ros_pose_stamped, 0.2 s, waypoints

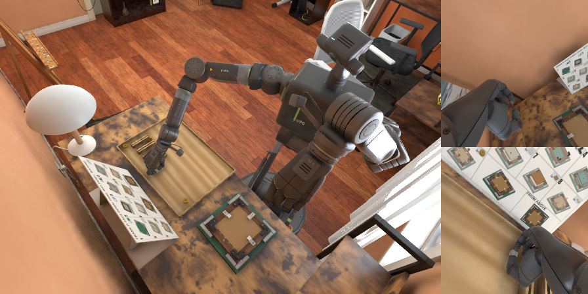R 462 -517 6, 0 1 -100, 98 -20 0, 3, tips 18 33 106, 19 58 108, 7 44 65, -10 41 57, -21 41 52. L 581 34 621, 0 0 -100, -97 25 0, 6, tips 17 -32 106, 18 -62 108, 6 -43 74, -10 -41 66, -22 -39 59. Base. Camera 893 35 1145, -53 -27 -81, -56 82 8
right_pose: {position: {x: 0.4620, y: -0.5166, z: 0.0055}, orientation: {x: -0.776, y: -0.631, z: -0.003, w: 0.003}}
right_gripper: {position: 0.0028}
right_thumb: {thumb_x: 0.0178, thumb_y: 0.0333, thumb_z: 0.1063}
right_index: {index_x: 0.0186, index_y: 0.0582, index_z: 0.1079}
right_middle: {middle_x: 0.0067, middle_y: 0.0440, middle_z: 0.0649}
right_ring: {ring_x: -0.0096, ring_y: 0.0410, ring_z: 0.0574}
right_little: {little_x: -0.0215, little_y: 0.0406, little_z: 0.0522}
left_pose: {position: {x: 0.5809, y: 0.0340, z: 0.6206}, orientation: {x: -0.613, y: 0.790, z: 0.001, w: 0.001}}
left_gripper: {position: 0.0057}
left_thumb: {thumb_x: 0.0172, thumb_y: -0.0320, thumb_z: 0.1061}
left_index: {index_x: 0.0177, index_y: -0.0621, index_z: 0.1084}
left_middle: {middle_x: 0.0065, middle_y: -0.0434, middle_z: 0.0743}
left_ring: {ring_x: -0.0097, ring_y: -0.0405, ring_z: 0.0663}
left_little: {little_x: -0.0217, little_y: -0.0386, little_z: 0.0593}
base: {forward: 0.0000, left: 0.0000, turn_left: 0.000}

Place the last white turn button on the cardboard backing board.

right_pose: {position: {x: 0.4743, y: -0.4984, z: 0.0061}, orientation: {x: -0.776, y: -0.631, z: -0.003, w: 0.002}}
right_gripper: {position: 0.0000}
right_thumb: {thumb_x: 0.0178, thumb_y: 0.0371, thumb_z: 0.1046}
right_index: {index_x: 0.0194, index_y: 0.0538, index_z: 0.1061}
right_middle: {middle_x: 0.0067, middle_y: 0.0445, middle_z: 0.0632}
right_ring: {ring_x: -0.0101, ring_y: 0.0415, ring_z: 0.0567}
right_little: {little_x: -0.0213, little_y: 0.0408, little_z: 0.0516}
left_pose: {position: {x: 0.5811, y: 0.0340, z: 0.6205}, orientation: {x: -0.613, y: 0.790, z: 0.001, w: 0.001}}
left_gripper: {position: 0.0056}
left_thumb: {thumb_x: 0.0168, thumb_y: -0.0320, thumb_z: 0.1066}
left_index: {index_x: 0.0174, index_y: -0.0618, index_z: 0.1083}
left_middle: {middle_x: 0.0065, middle_y: -0.0434, middle_z: 0.0745}
left_ring: {ring_x: -0.0097, ring_y: -0.0406, ring_z: 0.0662}
left_little: {little_x: -0.0215, little_y: -0.0386, little_z: 0.0593}
